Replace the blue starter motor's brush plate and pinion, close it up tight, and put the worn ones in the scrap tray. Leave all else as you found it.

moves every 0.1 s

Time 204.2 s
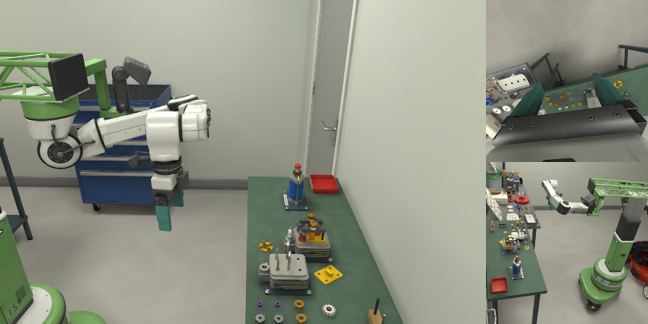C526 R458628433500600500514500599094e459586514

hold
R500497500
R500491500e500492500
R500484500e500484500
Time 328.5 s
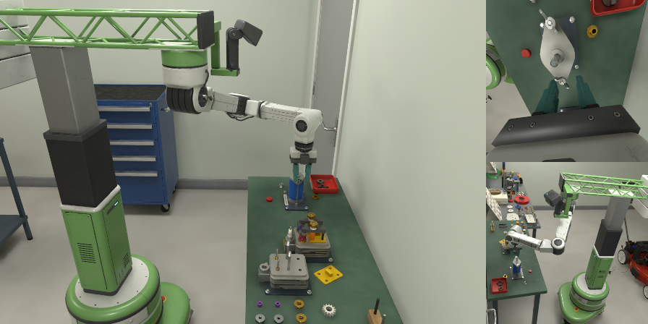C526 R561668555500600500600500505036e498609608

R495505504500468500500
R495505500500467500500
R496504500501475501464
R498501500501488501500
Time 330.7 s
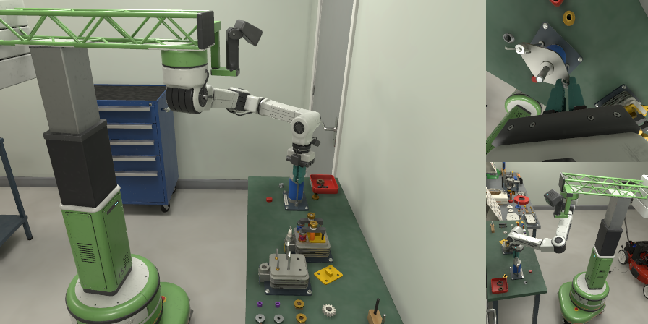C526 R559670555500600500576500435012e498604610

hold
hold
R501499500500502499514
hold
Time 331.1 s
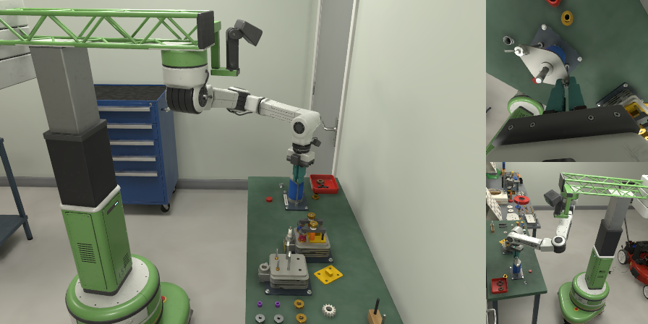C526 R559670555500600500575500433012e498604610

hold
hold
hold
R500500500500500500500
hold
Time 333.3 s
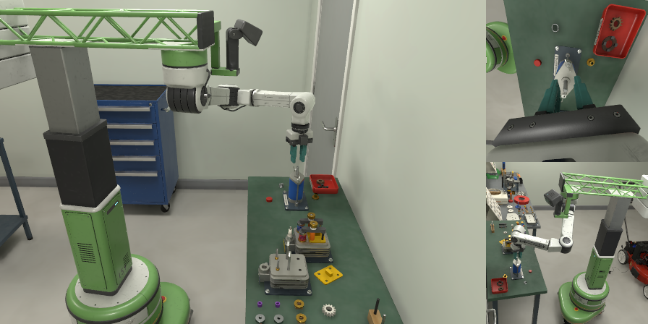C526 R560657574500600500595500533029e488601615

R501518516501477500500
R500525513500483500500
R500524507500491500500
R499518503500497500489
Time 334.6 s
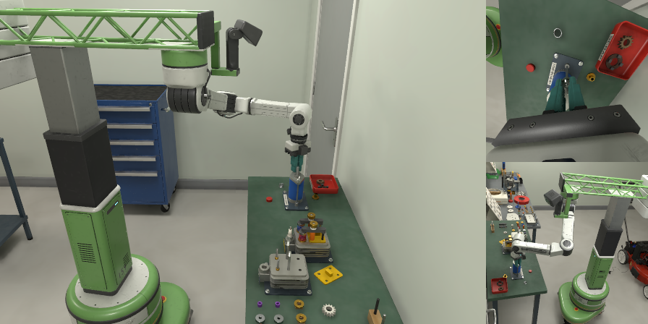C526 R560670578500600500593500538013e485608614

R500500501500541500500
R500500500500544500500e503488503
R500500501500545499500
R501500501500544499500
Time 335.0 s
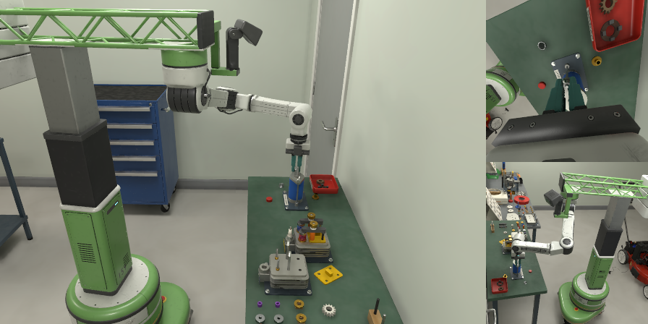C526 R560670578500600500597500476012e486604615

R501500500500541500500
R501500500500536500500e504489502
R501499500500523500500
hold
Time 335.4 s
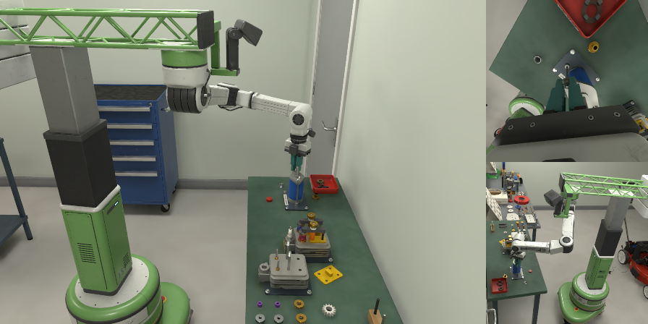C526 R560670578500600500580500440012e487600616

hold
R501499500500502499500
hold
R501499500500501500514
hold
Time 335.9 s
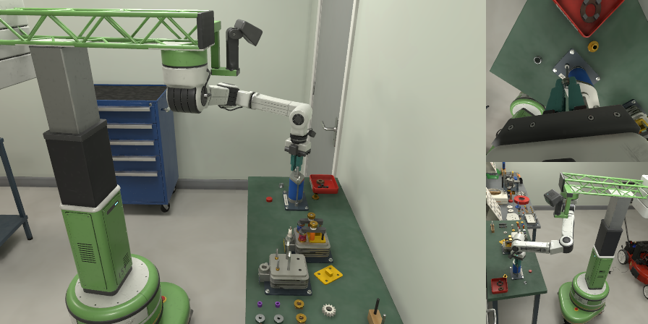C526 R560670578499600500579500439012e487600616

hold
R501499500500501499500
R500500499
hold
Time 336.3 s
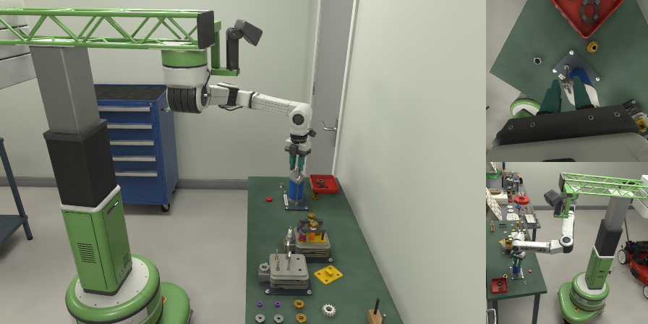C526 R560670578500600500579500439026e487600616

hold
hold
R500489500
R501480500500499500506
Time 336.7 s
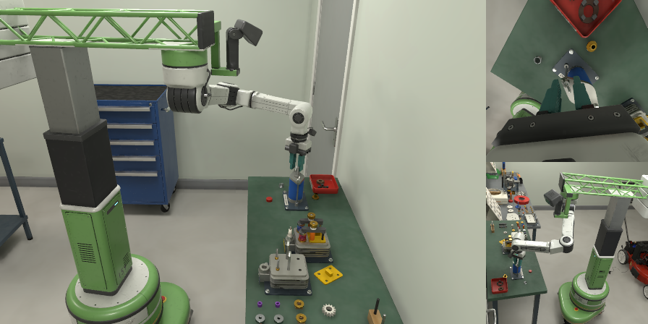C526 R560667578500600500579500439026e487600616

R509480498500493500500
R521487495500487500500
R533501493500482501500
R540514492500479500500
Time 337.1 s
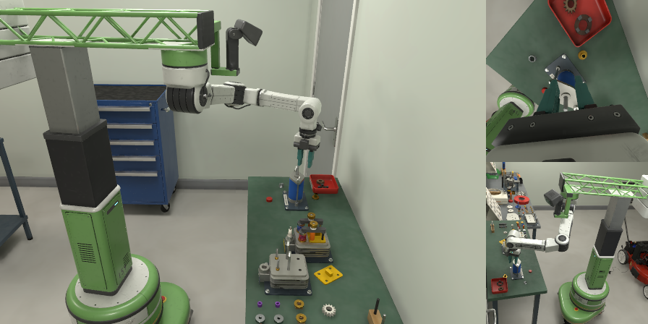C526 R570665576500600500590500456032e495598614

R537529492500479500500e534515479
R529539494501480500500
R519547496501481500500
R511550497500482499500
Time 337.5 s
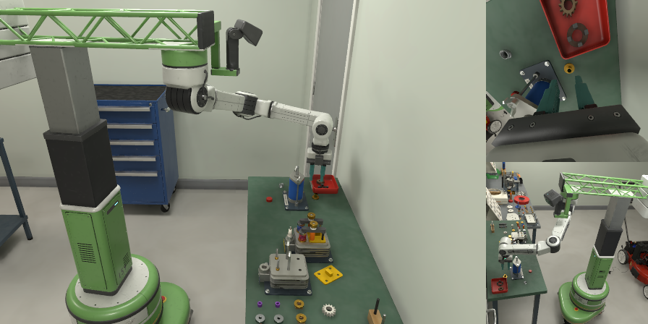C526 R581682573499600500599501484032e506607605

R505543499500485499500
R502531500501490499500
R500516500501495499500
hold
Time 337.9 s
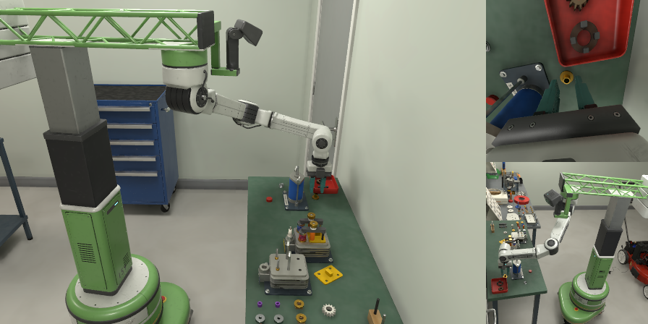C526 R582693573500600500600500496032e507615601

hold
hold
hold
R500507500
R500513500500500500488e502503497
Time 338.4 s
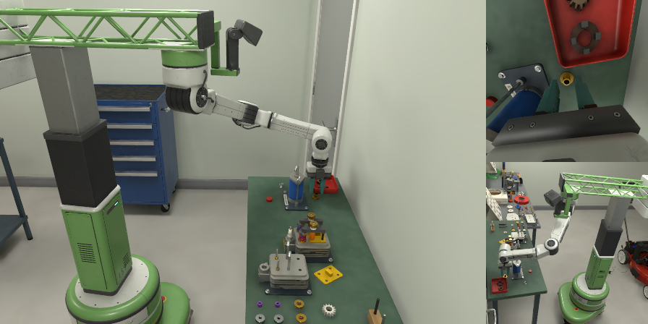C526 R582695573500600500600500496032e506615600

R499515499
R500511500
R500506500
hold
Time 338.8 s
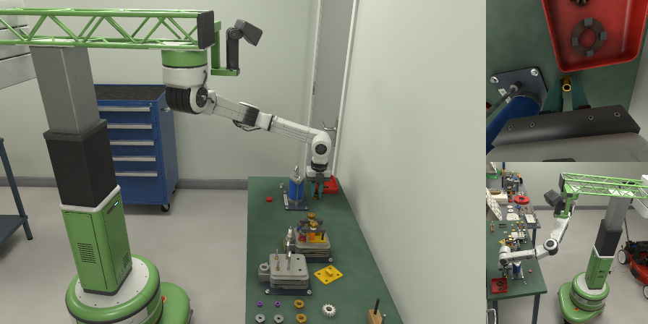C526 R582699573500600500600500496020e507617599

hold
R500500500500500500480
hold
hold
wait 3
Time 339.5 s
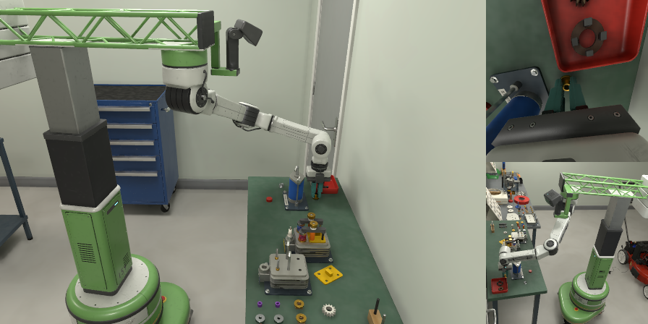C526 R582699573500600500600500496015e507617599

R499496499
R499490499
R499476500
R498463500
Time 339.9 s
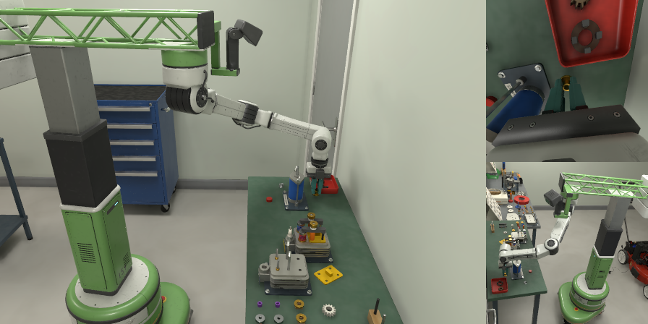C526 R582692573501600500600499496015e506615601

R495455499
R492453498e495476514
R487453496e492475515
R482454494e489477515
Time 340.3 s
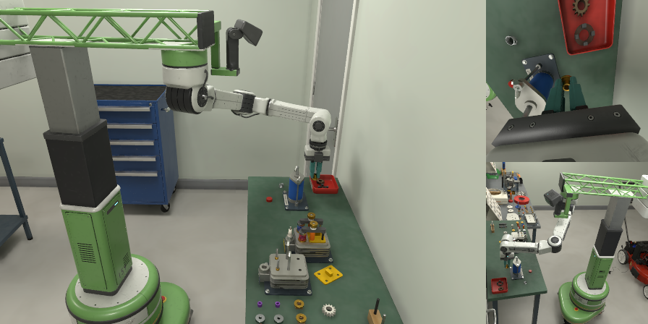C526 R577672572501600501600499496015e504605607

R476457493
R471461492
R468466491
R468473490
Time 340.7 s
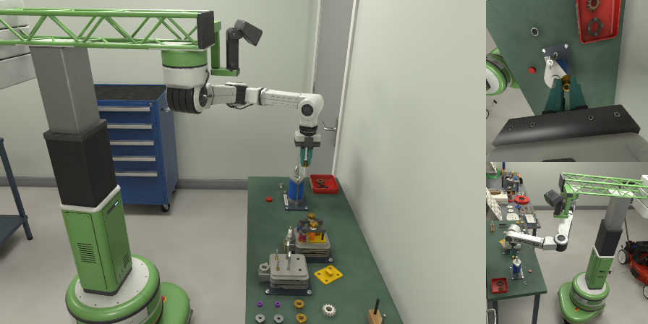C526 R565656568501600501600499496015e497598613

R475486492
R484499495
R493504498
R498502499
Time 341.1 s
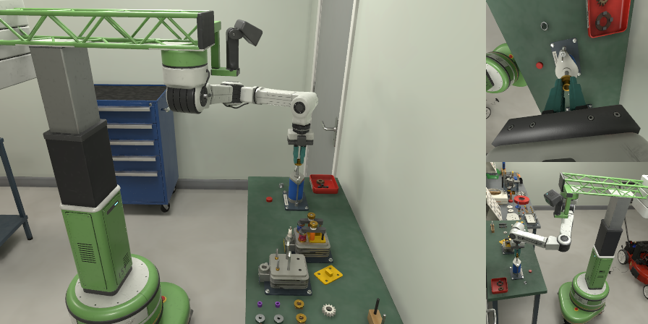C526 R559655567500600500600500496015e492598615

hold
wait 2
R500503500
R500506500
R500509500e501501499
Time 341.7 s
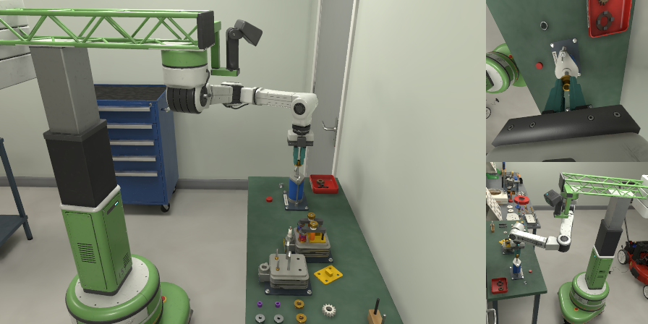C526 R559657567500600500600500496015e492599614

R500511500
R500516500
R499521500
R500520500
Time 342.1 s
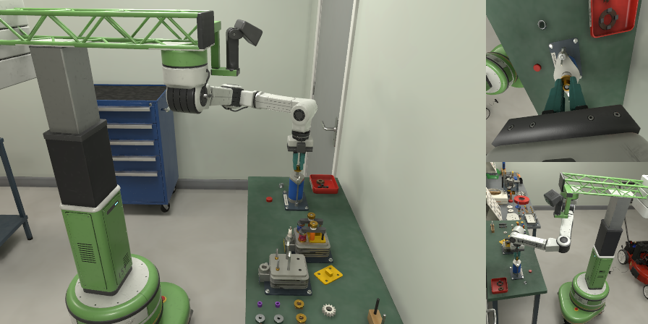C526 R559663567500600500600500496015e492602614

R500515500
R500508500
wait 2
R500501500500500500510
R500501500500500500509
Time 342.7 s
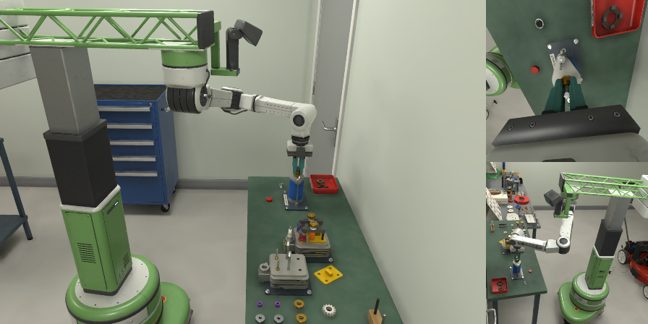C526 R559667567500600500600500496015e491604613

hold
hold
hold
hold
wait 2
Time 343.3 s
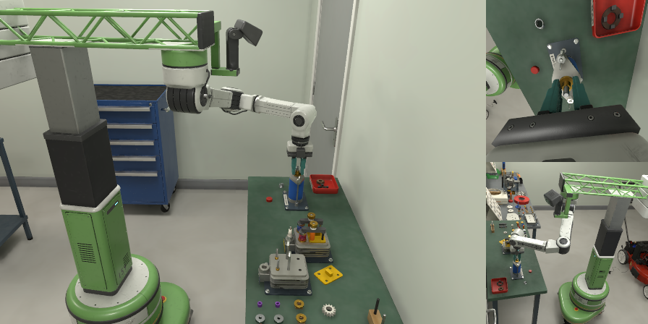C526 R559668567500600500600500496024e491604613

R499490499
R499481497500500500528
R500475488
R501475475
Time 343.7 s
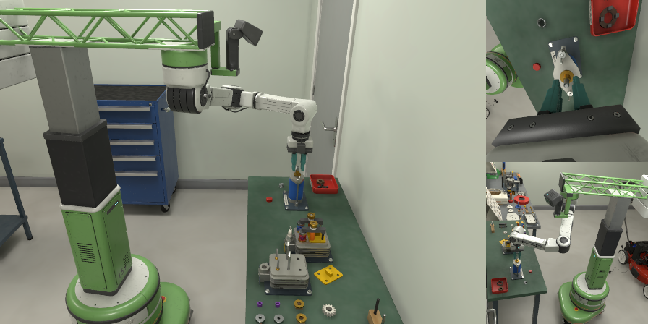C526 R559661565500600500600500497026e493601614

R501483460e527491490
R501493451e532497485
R501500447
R501503447
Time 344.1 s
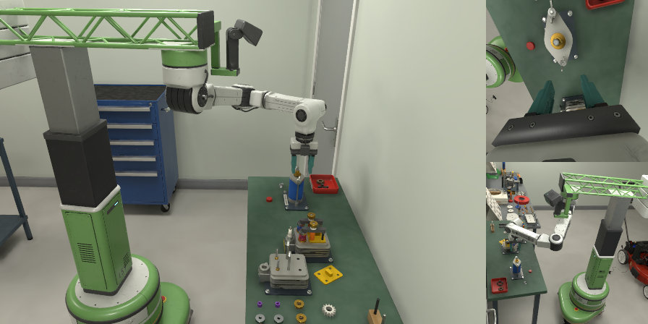C526 R560657545500600500600500496052e505600607

R500505447
R501506447
R501506447
R501506447e534506464
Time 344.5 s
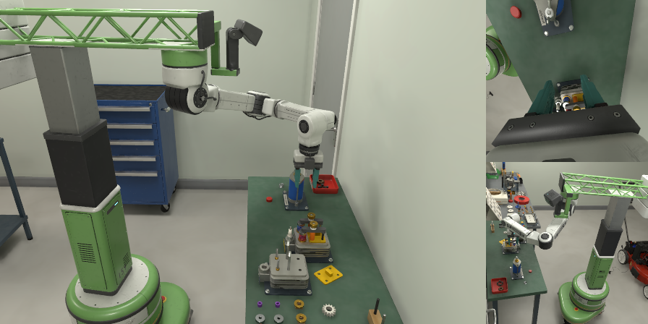C526 R560659523500600500600500497052e520604595

R501506447e532504463
R500506447
R500506447
R501506447
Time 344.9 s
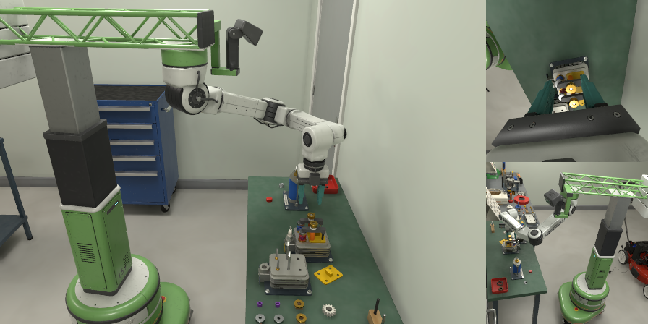C526 R560662500500600500600500497052e533607578

R501505447
R501505447e521502454
R501506447e519500453
R501506448
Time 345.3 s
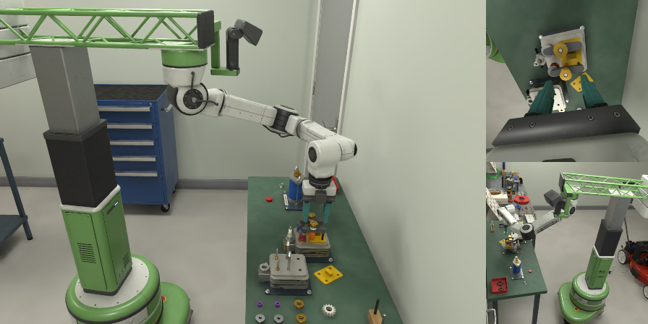C526 R560665478500600500600500497052e542608558

R500506447
R501506447
R501506447
R501506448e505495449
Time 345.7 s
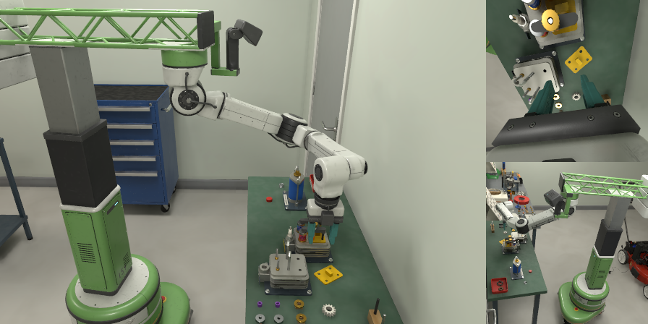C526 R561667455500600500600500497052e545609536

R501509448
R501513450
R500522454
R501531459
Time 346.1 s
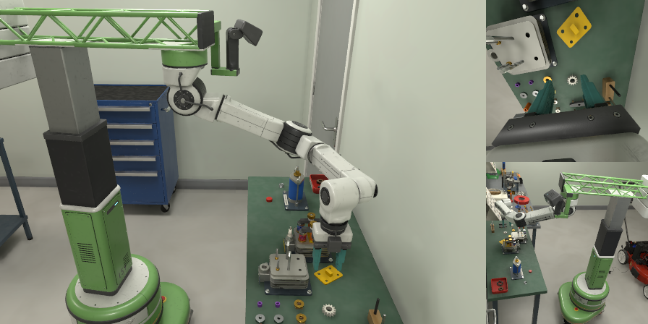C526 R561673434500600500600500497052e544609514

R501540469
R500545479
R500540489
R500531496
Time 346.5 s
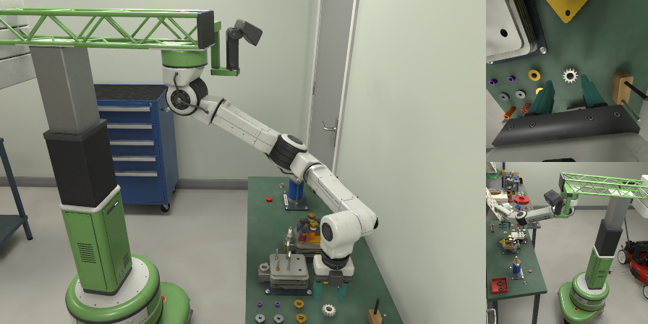C526 R561691423500600500600500496052e538615501

R501517500
hold
hold
hold
hold
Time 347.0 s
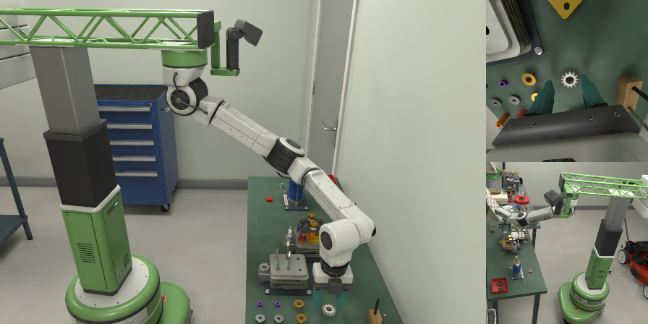C526 R561695423500600500600500496052e536617500

R503506500
R505511500500500500488
R504512499
R502510500e498500495
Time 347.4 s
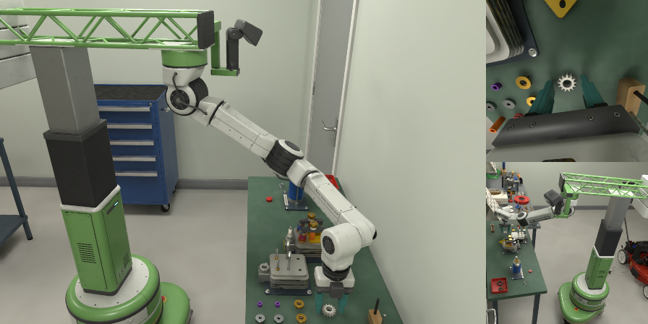C526 R562699423500600500600500496047e535618498

R500506500
hold
hold
R500500500500500500460
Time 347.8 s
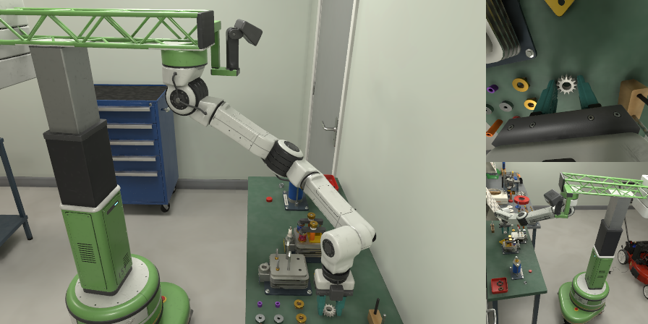C526 R562700423500600500600500496040e535618498

hold
hold
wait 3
R500496500
R500490501
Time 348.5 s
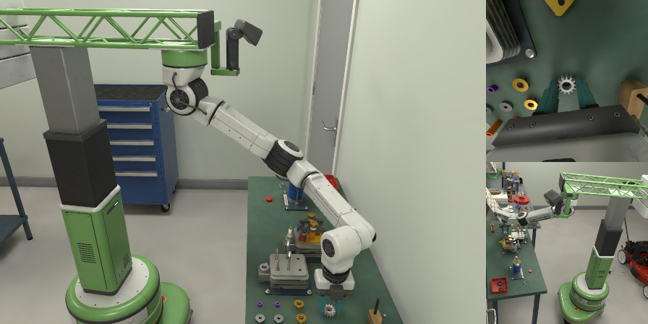C526 R562700423500600500600500496035e535618498

R500475502
R499460503
R500452510
R499451518e517481526
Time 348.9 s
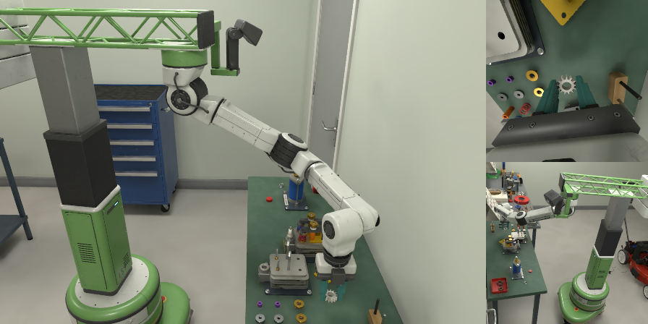C526 R562685425501600500600499496035e540613504

R500456528e516483535
R499464537e513488541
R498474546e509494548
R498482551e505498551
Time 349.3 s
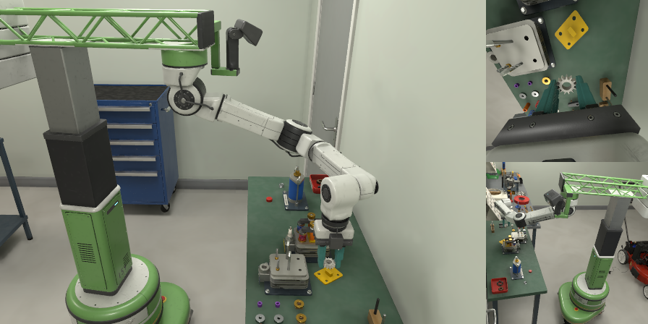C526 R562670440501600500600499496035e546608521

R498488553e501501552
R498491553e498501551
R498493554e495500551
R499493554e491501551
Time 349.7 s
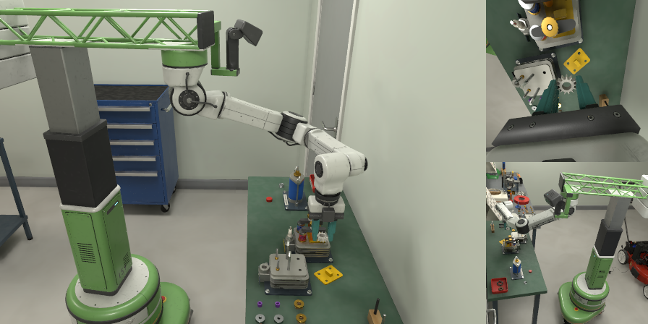C526 R562665462501600500600499496035e545608544

R499493554e488500550
R498493554e486498549
R498493554e484495548
R498493553
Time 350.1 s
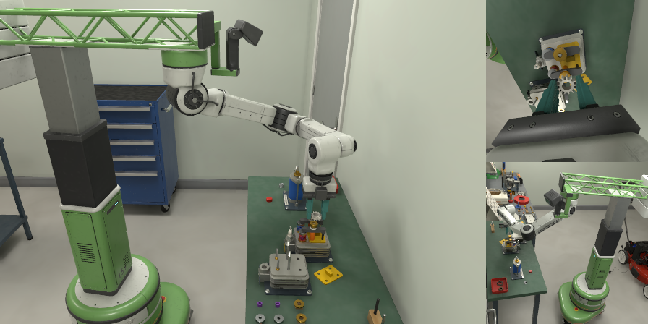C526 R561662485500600500600500496035e539607565

R498492553
R498493554
R499493554
R499492553e472491540
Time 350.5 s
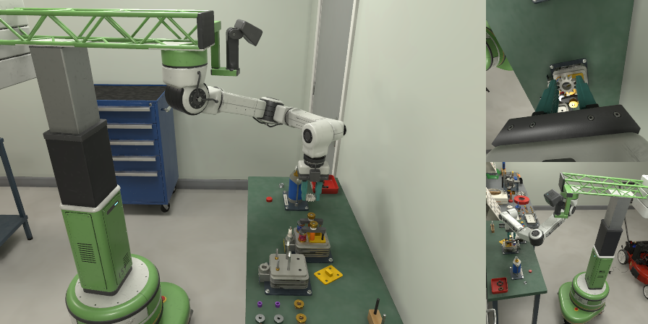C526 R561659508500600500600500496035e528606584

R498492553e470490538
R498492553e468492535
R498493553e467492532
R499493553e467491529
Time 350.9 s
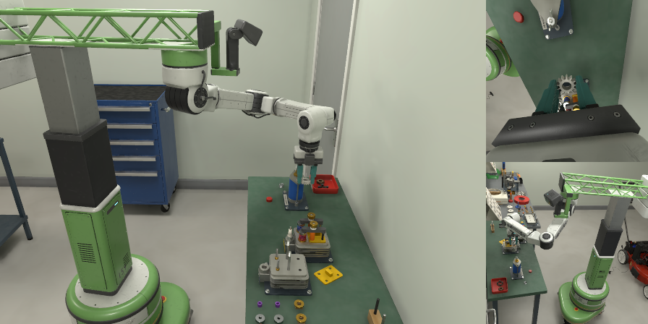C526 R560656531500600500600500496035e515602600

R499493553e466491527
R499493553e466492524
R498495553e466491522
R498499551
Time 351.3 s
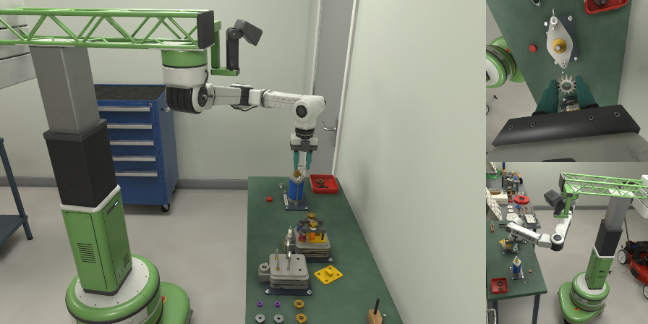C526 R560654554500600500600500496035e500599611

R499506541
R499511527
R499508513
hold
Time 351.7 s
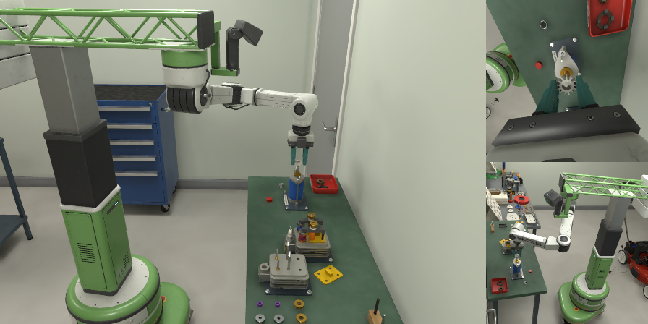C526 R559657566500600500600500496035e492599614

R500500500
hold
hold
hold
R500505500
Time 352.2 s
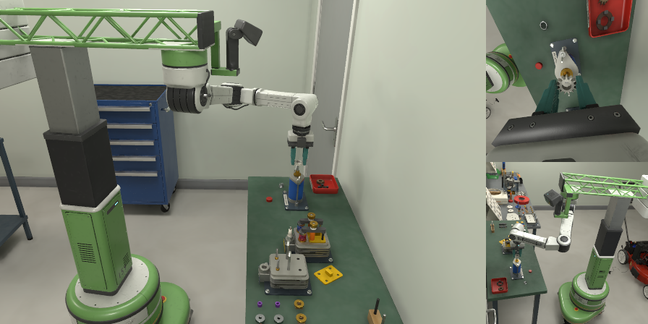C526 R559657567500600500600500496035e492599614

R500510500
R500513500
R500513500
R500512500
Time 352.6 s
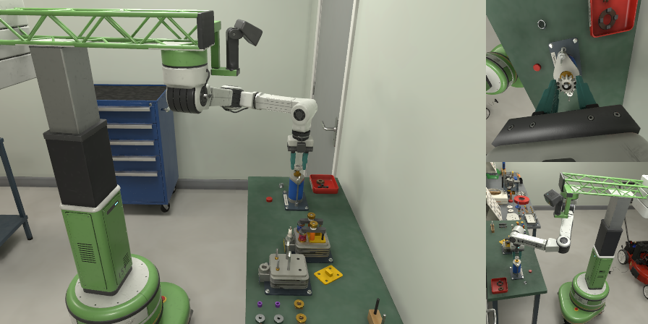C526 R559663567500600500600500496035e492602614

R500511500
R500511500
R499514500
R499515500
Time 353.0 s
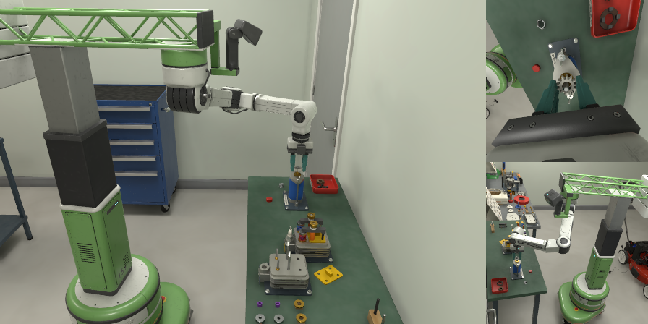C526 R559665567500600500600500496036e492604613

R500514499
hold
hold
R500501500499500500510
R500501500499500500509
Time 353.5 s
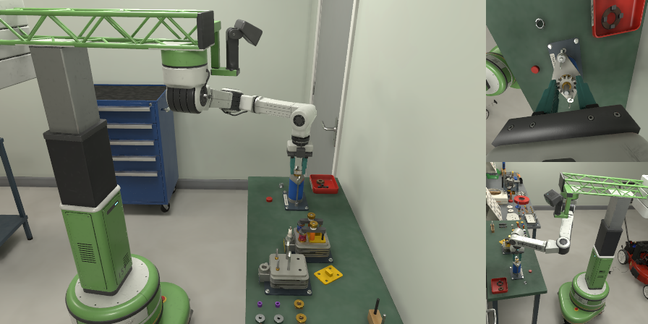C526 R559667567500600500600500497035e491605613

hold
hold
hold
hold
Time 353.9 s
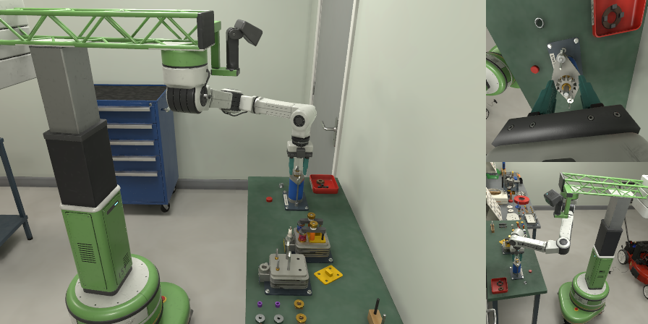C526 R559668567500600500600500497044e491606613

hold
hold
R500492500
R499483501500500500494
R497474508e496483507
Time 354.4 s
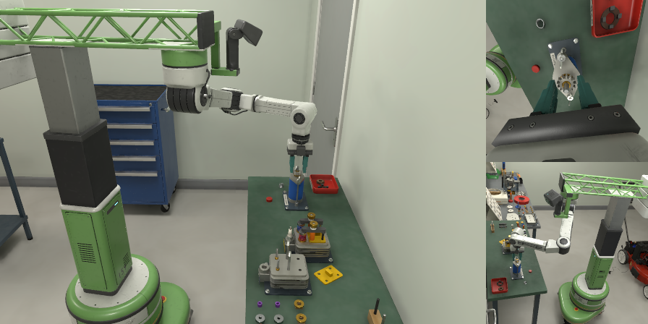C526 R559664567500600500600500497038e491604613

R493471518
R488483532
R483502542
R482519545
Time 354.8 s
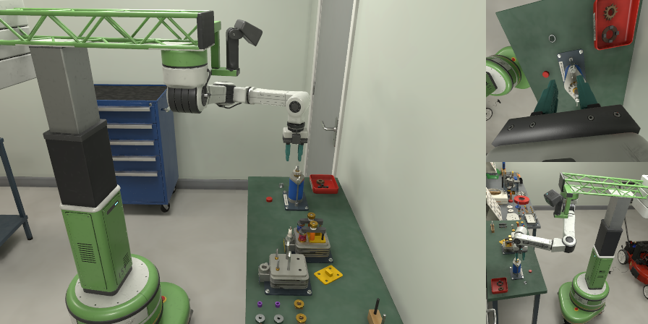C526 R555658579500600500600500497038e482599618

R484530542
R487540534e475515500
R489546526e482518497
R493551518e489522494
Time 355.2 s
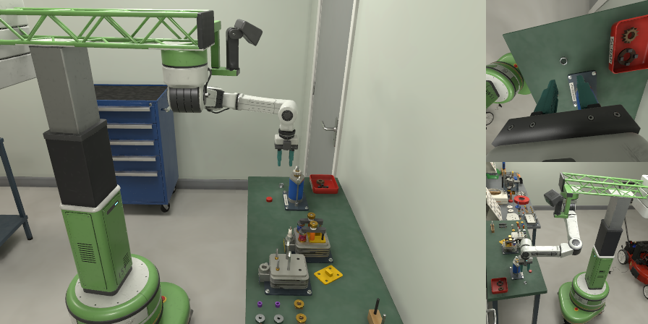C526 R549674594500600500600500497038e471606618

R496551511e495524492
R498544505e499521492
R499533501
R499518500
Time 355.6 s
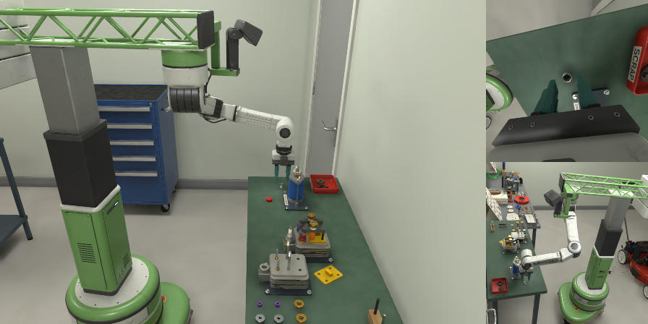C526 R548693597500600500600500497038e470615615

hold
hold
hold
hold
R500506500
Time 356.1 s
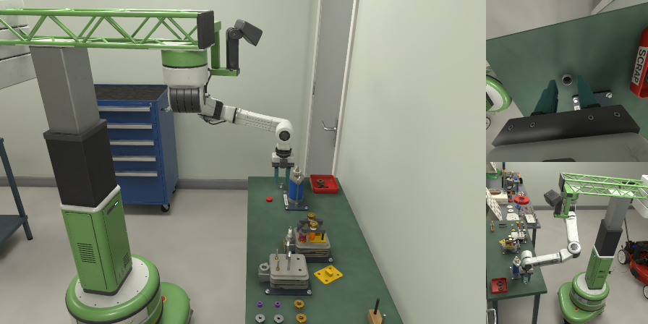C526 R548694597500600500600500497038e470615615

R500513500500500500488
R500515499
R500512500
R500506500
